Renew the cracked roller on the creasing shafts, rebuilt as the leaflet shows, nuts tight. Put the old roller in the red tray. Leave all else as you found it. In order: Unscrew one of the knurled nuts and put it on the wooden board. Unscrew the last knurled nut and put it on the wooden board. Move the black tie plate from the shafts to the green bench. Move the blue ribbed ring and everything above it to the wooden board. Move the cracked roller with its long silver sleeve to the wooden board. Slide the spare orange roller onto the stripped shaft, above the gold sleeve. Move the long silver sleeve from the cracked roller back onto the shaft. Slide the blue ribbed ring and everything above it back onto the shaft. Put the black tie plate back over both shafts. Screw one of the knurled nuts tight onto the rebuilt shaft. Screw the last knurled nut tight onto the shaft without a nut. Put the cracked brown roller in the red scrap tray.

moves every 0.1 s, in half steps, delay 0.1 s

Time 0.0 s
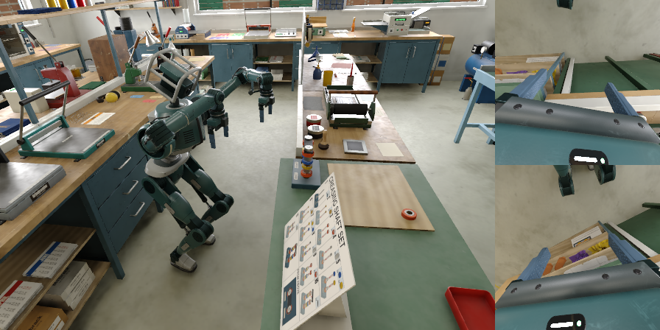C533 R462659547500600500542500591110e415617490 L520665628500600500541500591110e488623694

hold
B501498503
B505495512
B510489524
B515484536
B520479547
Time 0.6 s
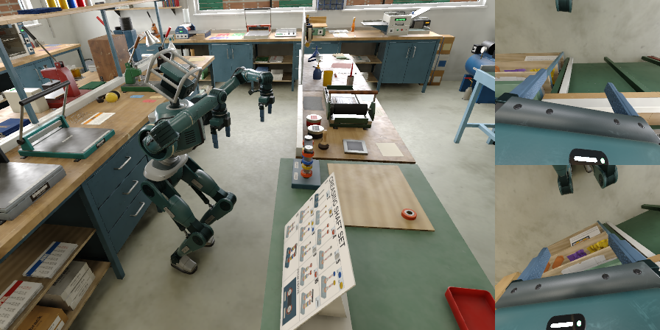C533 R466659547500600500538500593110e420617488 L520665630500600500537500593110e486623694

B524475557
B528471565
B530468572
B533467577
B534466579
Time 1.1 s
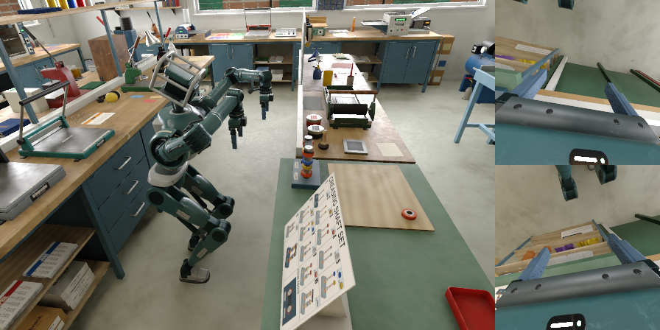C533 R485659545500600500516500599110e451617479 L519665638500600500515500599110e472623694

B535465580
B534466579
B533467577
B530469572
B527472565
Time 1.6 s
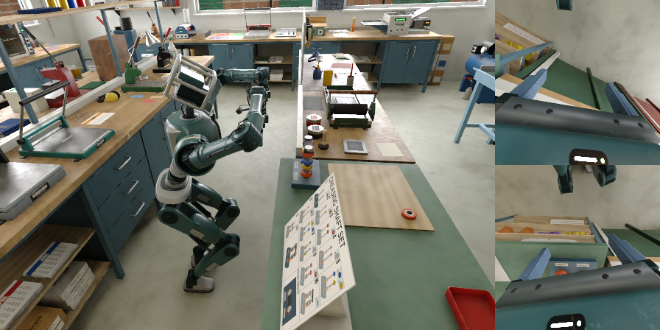C533 R509659550500600500487500599110e496617477 L515665649500600500486500599110e454623689

B523476556
B520479546
B515484536
B510489524
B504495512
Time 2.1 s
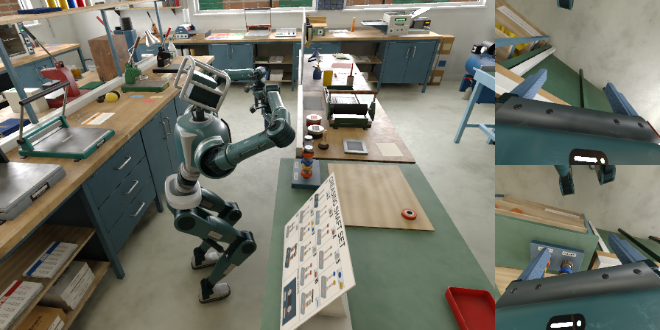C533 R523659557500600500470500595110e525617483 L511665655500600500469500595110e443623683

hold
hold
hold
hold
R500504486500516500460
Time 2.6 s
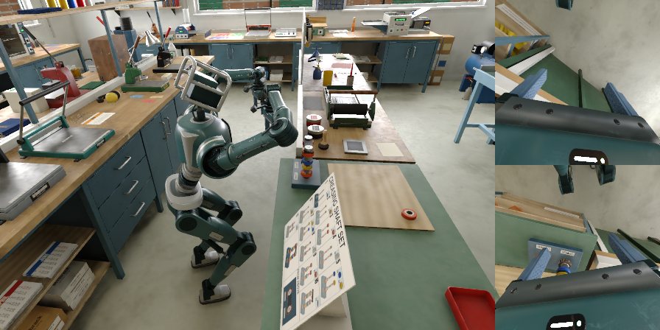C533 R523659557500600500468500595110e528617484 L511665656500600500468500595110e442623682

R499508470500536500460
R500512441500560500460
R502514419500580500460e468510419
R506514415500592500462e459510416
R509508424500598500500e459512425
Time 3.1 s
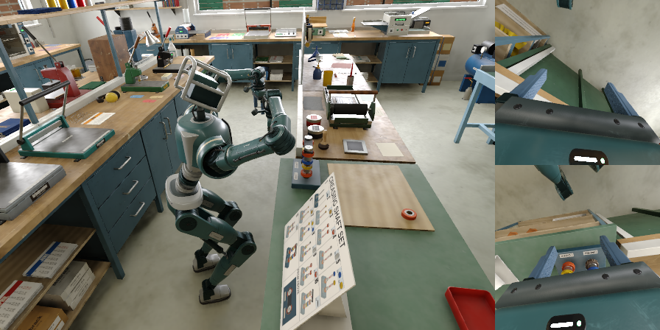C533 R523662544500600500517500599077e524618472 L511665655500600500467500595110e442623682

R513502434500600500500e463514440
R516498442500600500500e468512450
R517496452500600500500e472508463
R520492460499598501500e476504473
R523488469499598501500e480500483
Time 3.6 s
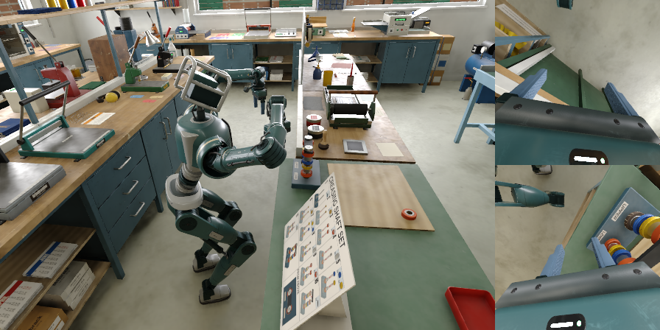C533 R527662528500600501588500547052e515622456 L511665655500600500467500595110e442623682

R523488475499600499500e483496489
R524486479499600499500e486492491
R526486483500600500500e489488497
R528484489500598500500e490486501
R528484494500598500500e491482506
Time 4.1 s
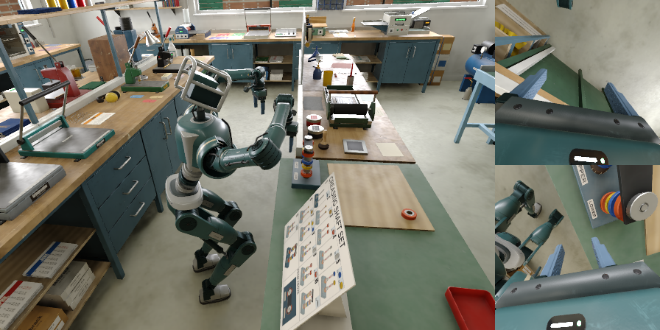C533 R534658522500600500592501460052e511620453 L511665655500600500468500595110e442623682

R528482497499600499500e493478510
R528482497499600499500e494478511
R530484499500598500500e494478514
R531484503500600500500e494474517
R531482506500600500500e504482518
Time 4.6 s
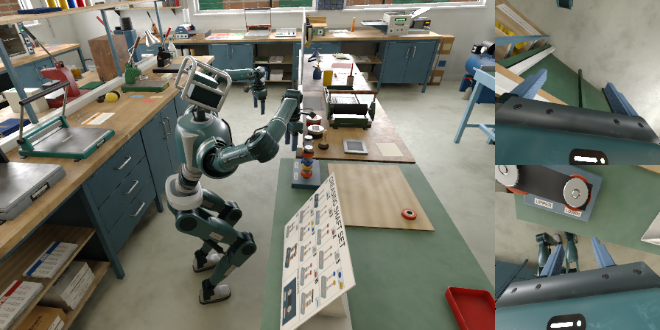C533 R542654522499600500525500403052e509615456 L511665655500600500467500595110e442623682

R531482509501600499500e510488518
R533484507500598500500
R531484509500598500500
R531484511499600499500e508486525
R531484511499600499500
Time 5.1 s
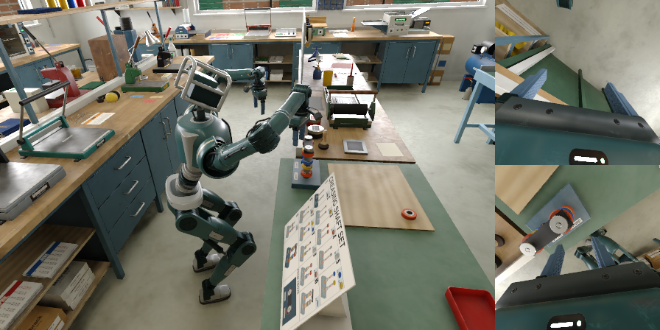C533 R550649524500600500439500421052e510610461 L511665655500600500467500595110e442623682

R531486511500600500500
R530486513501598499500e510490524
R527488513501596499500
R524492510500590500500
R516494507500570500500
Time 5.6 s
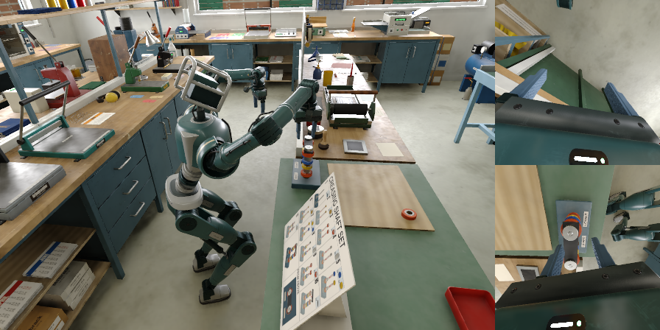C533 R558646527500600500400500498052e512607468 L511665655500600500467500595110e442623682

R508496503500548500500
R504498501500526500500
hold
hold
hold
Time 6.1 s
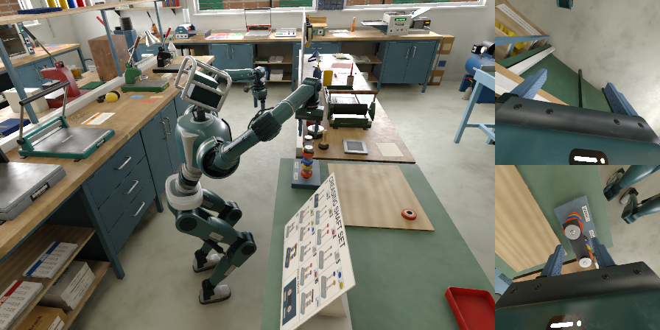C533 R559645528500600500404500528052e512605471 L511665655500600500467500595110e442623682

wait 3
R503512492
R507524484
R507530482
R506532486501500499500
R503538494
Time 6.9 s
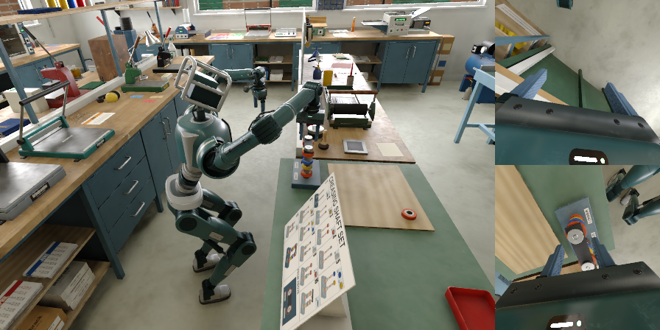C533 R560649525500600500404500528052e512607469 L511665655500600500467500595110e442623682

R501542499
R501536499
R500526500
R500514500
hold
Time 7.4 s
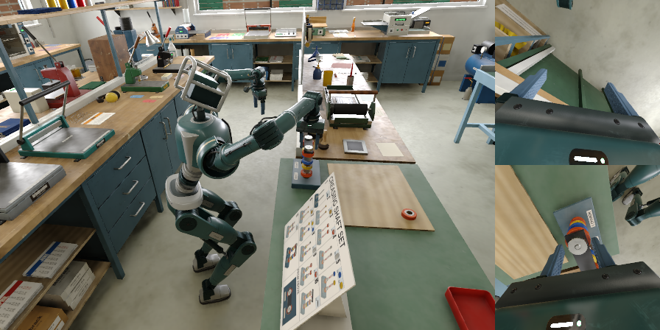C533 R561658524500600500404500528052e513610466 L511665655500600500467500595110e442623682

hold
R500500500500500500470
hold
hold
hold
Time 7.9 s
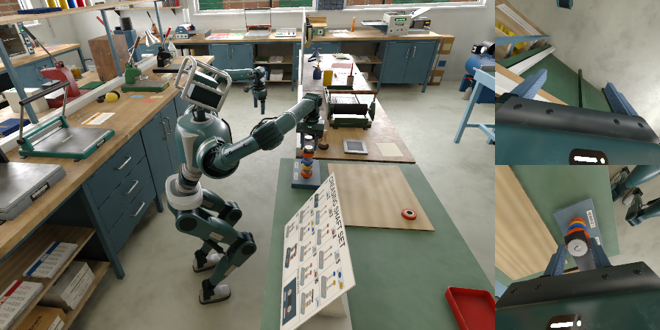C533 R561659524500600500404500528040e514610466 L511665655500600500467500595110e442623682

hold
hold
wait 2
R500500500500454500500
R500498500500408500500e507512496
R500498500500386500500
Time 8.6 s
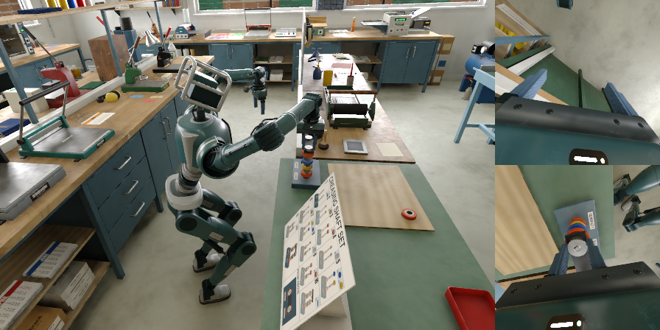C533 R561659524500600500400500507034e514611465 L511665655500600500467500595110e442623682

R500498500500384500500
R500498500499384499500
R500500500499384499500e510516496
R500500500500384500500
R500500500500384500500
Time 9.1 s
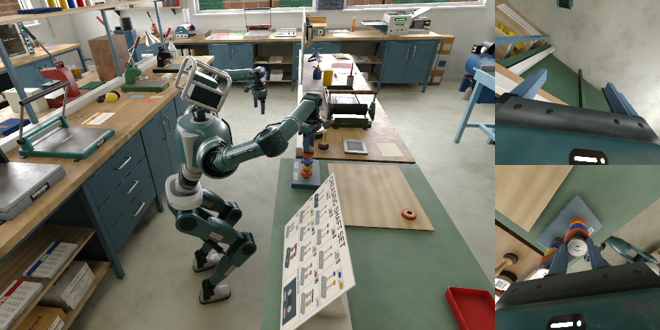C533 R561659524500600500444500417034e517616464 L511665655500600500467500595110e442623682

R500500500500384500500
R500500500500384500500e507512499
R500500500499384499500
R500500500499386499500
R500500500500386500500
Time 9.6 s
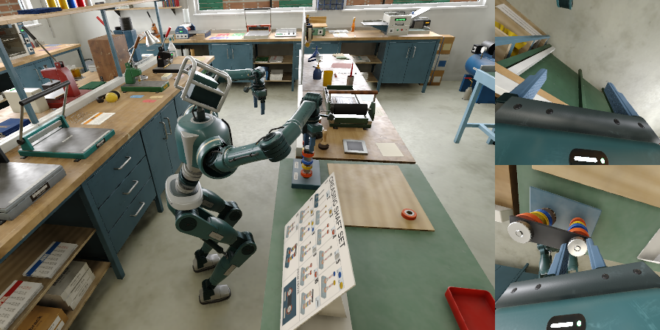C533 R561659524500600500544500410034e520620463 L511665655500600500467500595110e442623682

R500500500500384500500e507510499
R500500500499384499500
R500500500499384499500
R500500500499386499500
R500500500500386500500e504510499
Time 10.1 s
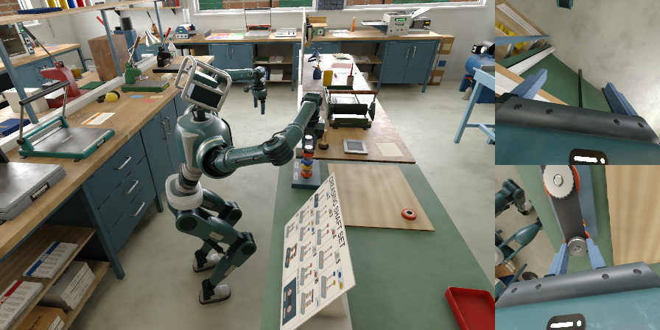C533 R561659524500600500600500493034e522624463 L511665655500600500467500595110e442623682

R500500500500384500500
R500500500500384500500
R500500500500384500500
R500500500501384499500e504510499
R500500500500386500500
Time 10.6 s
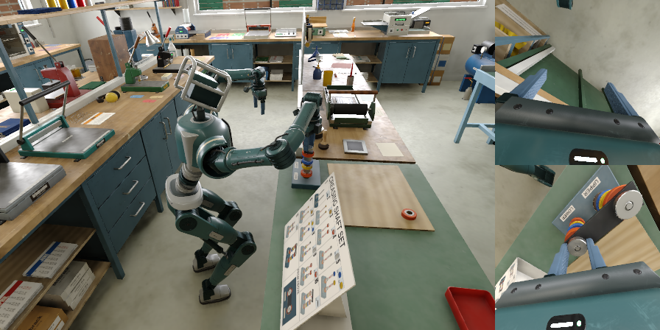C533 R561659524500600500556500583034e524627463 L511665655500600500467500595110e442623682

R500500500500386500500e499500499
R500500500501384499500e496496499
R500500500500392500500
R500500500500430500500
hold
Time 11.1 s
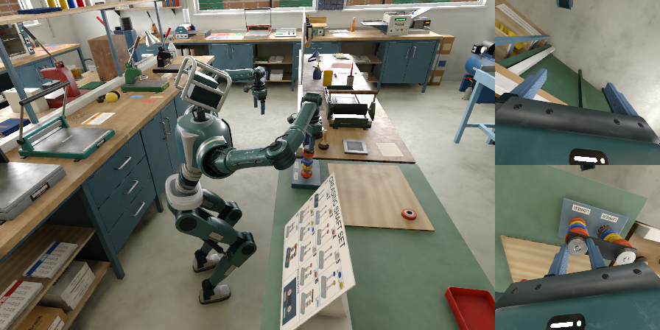C533 R561659524500600500462500592034e524628463 L511665655500600500467500595110e442623682

hold
hold
R500500500500500500512
hold
hold
hold
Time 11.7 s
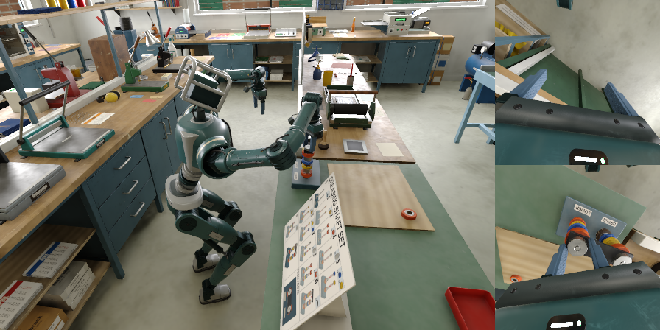C533 R561659524500600500457500590045e525629464 L511665655500600500467500595110e442623682

R500500500500524500500
R500500500500566500500e493488499
R500500500500598500500
R500498500500610500500
R500500500500612500500
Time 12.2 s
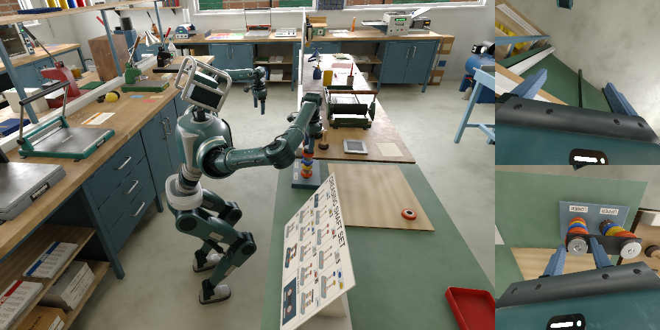C533 R561659524500600500496500600046e524627463 L511665655500600500467500595110e442623682

R500500500500612500500e492486497
R500500500501610499500
R500500500501610499500
R500500500501610501500e492486500
R500500500501612501500
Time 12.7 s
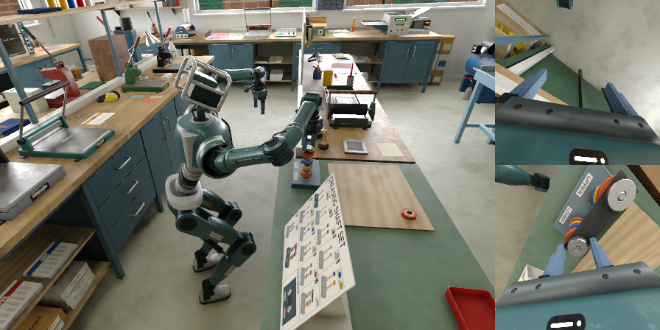C533 R561659524501600500583500556046e522624463 L511665655500600500467500595110e442623682

R500498500500612500500
R500500500500610500500
R500500500500610500500e490482501
R500500500500612500500
R500500500500612500500
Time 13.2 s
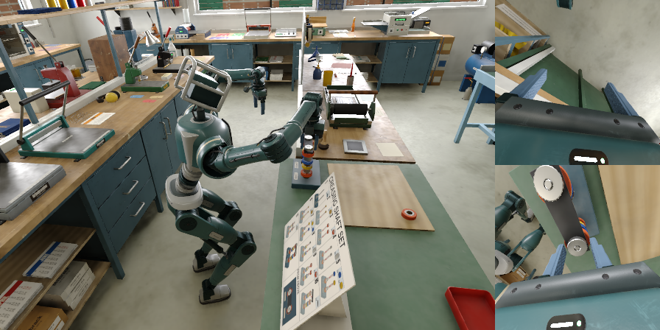C533 R561659524500600500592500460046e520620463 L511665655500600500467500595110e442623682

R500500500500610500500e489484503
R500500500500610500500
R500498500500610500500
R500500500500612500500
R500500500500612500500e487480504
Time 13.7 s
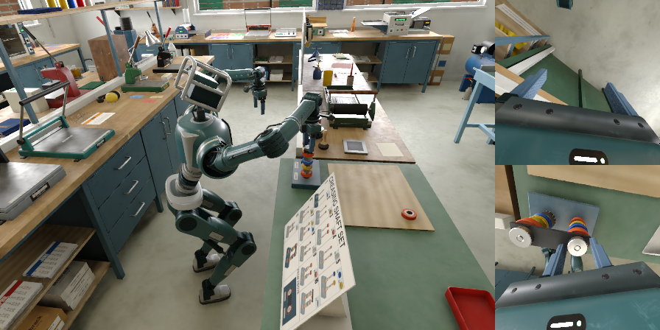C533 R561659524500600500515500401046e518616464 L511665655500600500467500595110e442623682

R500500500500610500500
R500500500500610500500
R500500500500610500500e497496500
R500500500500610500500
R500500500500588500500
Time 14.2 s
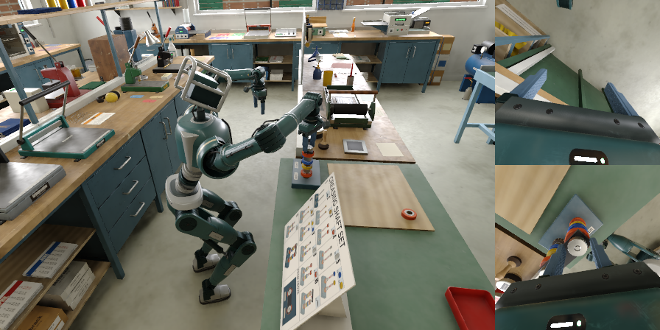C533 R561659524500600500424500434046e515613465 L511665655500600500467500595110e442623682

R500500500500544500500e500502500
R500500500500512500500
hold
hold
R500500500500500500476
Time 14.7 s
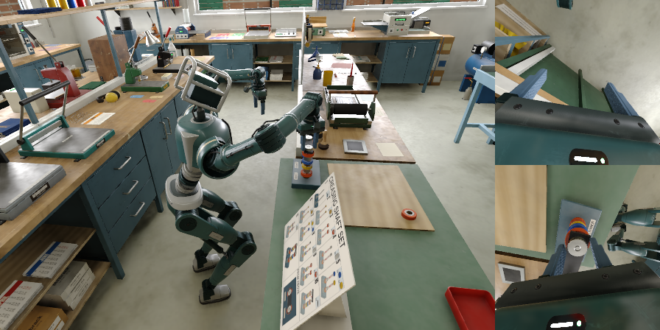C533 R561659524500600500405500469046e515613465 L511665655500600500467500595110e442623682

hold
hold
hold
R500500500500492500500
R500500500500452500500
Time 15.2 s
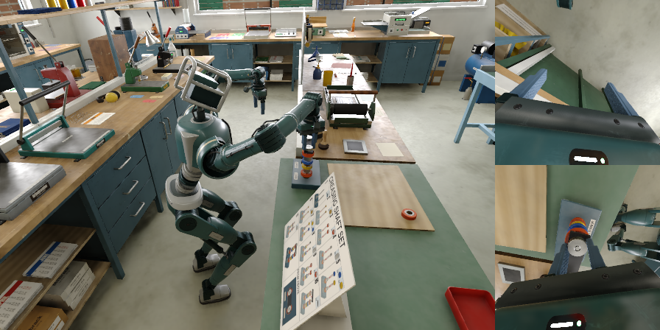C533 R561659524500600500405500469033e515613465 L511665655500600500467500595110e442623682

R500500500500410500500
R500500500500390500500
R500500500500386500500e509514494
R500500500500384500500
R500500500500384500500
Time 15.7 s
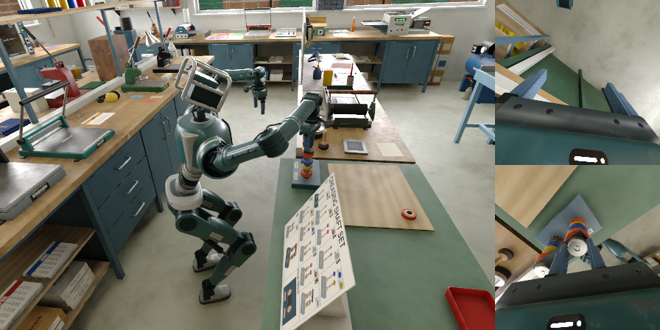C533 R561659524500600500450500413033e518616464 L511665655500600500468500595110e442623682

R500500500500384500500
R500500500500386500500e506514497
R500500500500386500500
R500500500500384500500
R500500500500384500500e507514496
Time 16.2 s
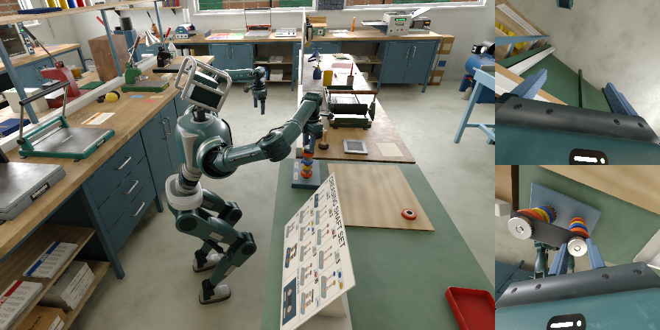C533 R561659524500600500550500414033e520621464 L511665656500600500467500595110e442623682

R499500499500384500500
R500500500500384500500
R500500500500386500500e504510499
R500500500500386500500
R500500500500384500500
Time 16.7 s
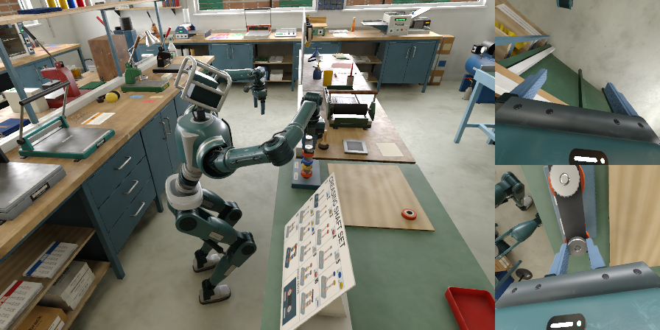C533 R561658524500600500600500500033e522624463 L511665655500600500467500595110e442623682

R500500500501384499500
R500500500500384500500e504510499
R500500500500384500500
R500500500500386500500
R500500500500386500500e500502500
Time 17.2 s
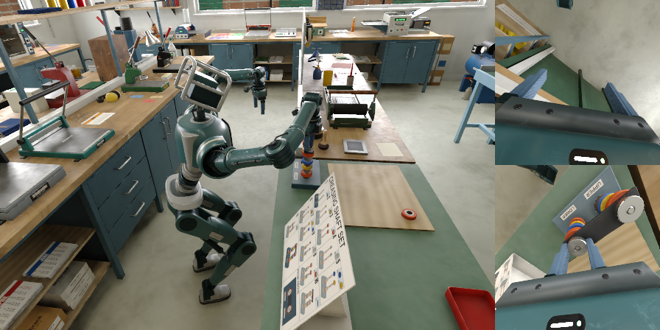C533 R561658524500600500549500587033e524627463 L511665655500600500467500595110e442623682

R500500500500384500500e494494497
R500500500500384500500
R500500500500392500500
R500500500500430500500
hold
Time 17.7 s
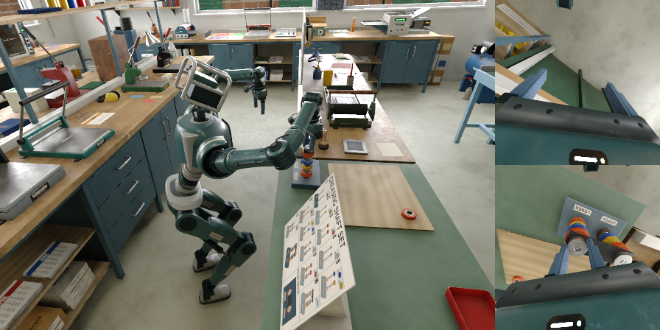C533 R561658524500600500451500587033e525629464 L511665655500600500467500595110e442623682

hold
hold
R500500500500500500512
hold
hold
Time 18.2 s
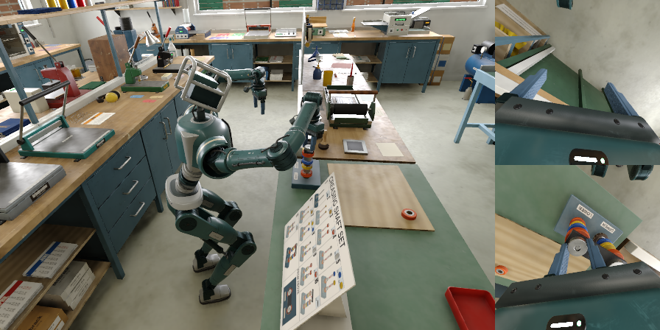C533 R561658524500600500441500581038e525629464 L511665655500600500467500595110e442623682

hold
R500500500500526500500e494490497
R500500500500570500500
R500500500500602500500
R500500500500612500500
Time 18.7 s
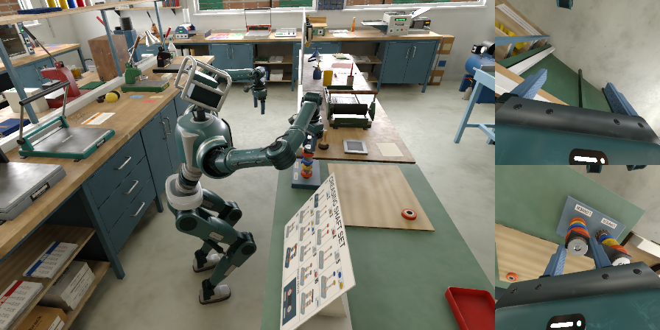C533 R561658524500600500461500592045e524628463 L511665655500600500467500595110e442623682

R500500500500614500500e490486499
R500500500500616500500
R500500500500616500500
R500500500500616500500e493486499
R500500500501614499500
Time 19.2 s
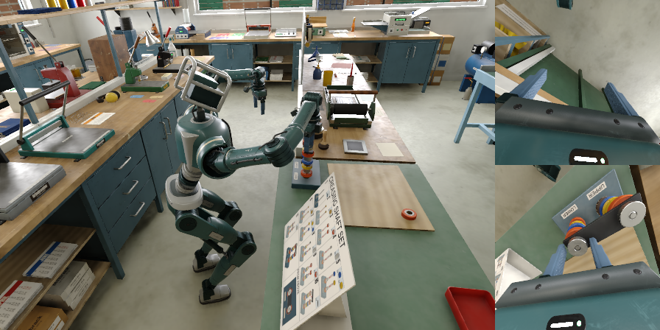C533 R561658524500600500560500580045e523625463 L511665655500600500467500595110e442623682

R500498500501614499500
R500500500501616501500e490484501
R500500500500616500500
R500500500500614500500
R500500500500614500500
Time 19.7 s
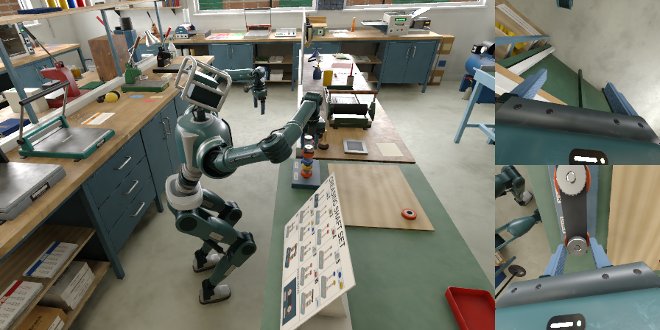C533 R561658524500600500599500489045e520621463 L511665655500600500467500595110e442623682

R500500500500616500500e490482501
R500500500500616500500
R500498500500614500500
R500500500500614500500e487482504
R500500500501616499500
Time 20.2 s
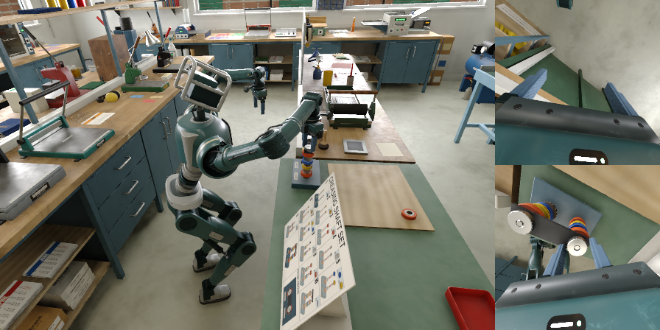C533 R561658524500600500540500408045e518617464 L511665655500600500467500595110e442623682

R500500500500616500500
R500500500500616500500e489480506
R500500500500614500500
R500500500500614500500e496494501
R500500500501614501500
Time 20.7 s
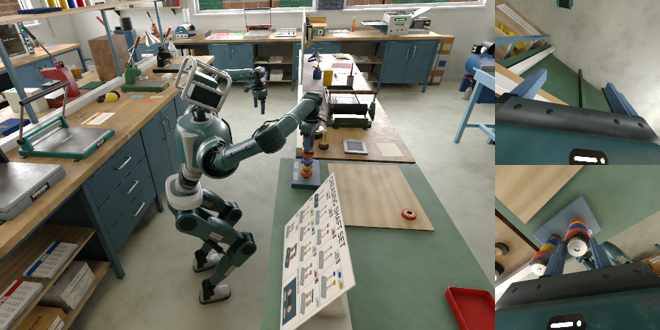C533 R561658524500600500441500419045e515612465 L511665655500600500468500595110e442623682

R501500499500590500500e500500500
R500498500500546500500
hold
hold
R500502500500500500500
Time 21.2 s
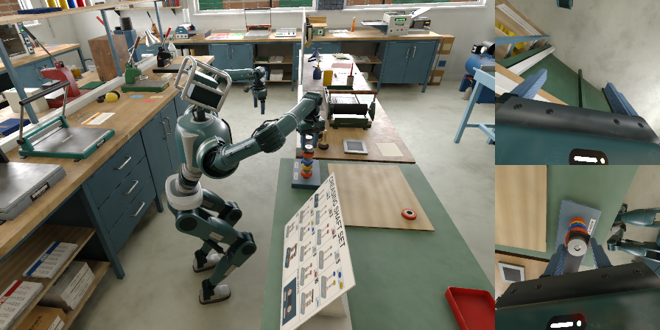C533 R561658524500600500405500469045e515612465 L511665655500600500467500595110e442623682

R500502500500500500477
hold
hold
hold
hold
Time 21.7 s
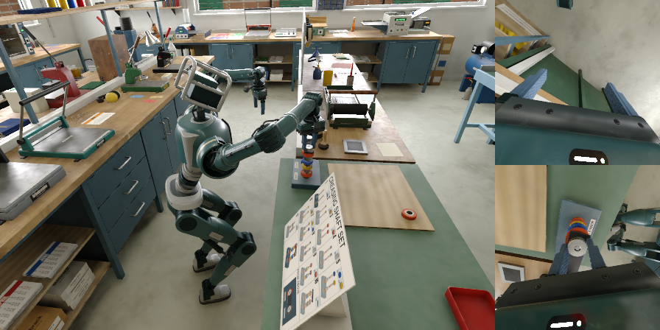C533 R561658524500600500405500469034e515612465 L511665655500600500467500595110e442623682

hold
R500498500500476500500
R500498500500430500500
R500498500500398500500
R500498500500386500500
R500498500499384499500e508514497
